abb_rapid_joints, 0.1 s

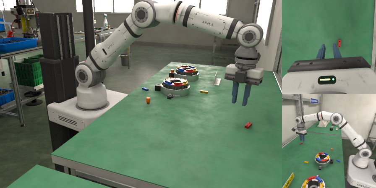R joints -4 42 62 0 76 -80, 723 45 77, 0 1 -100, 99 -11 0, 25. Torso joints 365. Base. Camera 848 -796 389, -50 79 -35, 84 54 1
MoveAbsJ [-3.7,42.3,62.1,0.4,75.8,-80.1], vmax, fine, tool0;
g_MoveTo 24.8;
Set_torso [365.0];
Set_base [0.0,0.0,0.0];

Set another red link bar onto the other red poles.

MoveAbsJ [-1.9,50.0,52.5,-0.1,77.4,-79.4], vmax, fine, tool0;
Set_base [0.2,0.0,0.0];
